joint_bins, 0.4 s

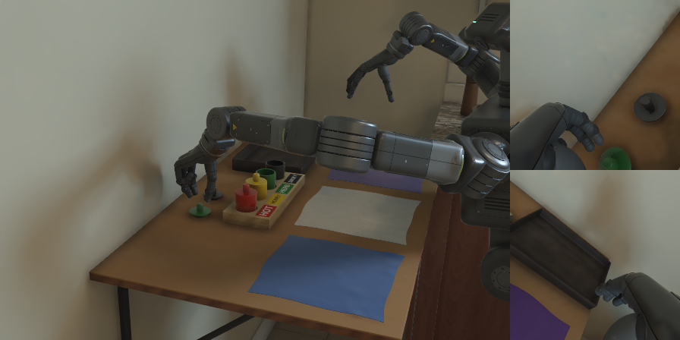R joints 117 56 -75 117 -94 89 -131, 454 -195 1084, 0 0 -100, 97 22 0, 96, tips 15 -12 123, 21 106 124, 4 106 125, -13 107 122, -28 104 102. L joints -51 123 52 79 102 -47 11, 613 400 954, 0 0 -100, -99 12 0, 32, tips 15 -23 124, 23 -70 125, 6 -71 126, -10 -40 66, -21 -39 59. Torso joints 212. Base. Camera -210 1457 1531, 50 -79 -36, -84 -54 1

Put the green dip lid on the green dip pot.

128 128 128 128 128 128 128 255 128 128 128 128 128 128 128 128 128 128 128 128 128 128 128 127 128 127 128 128 130 128 85 128 128 128 128 128 128 128 128 128 128 128 128 128 128 128 128 128 128 128
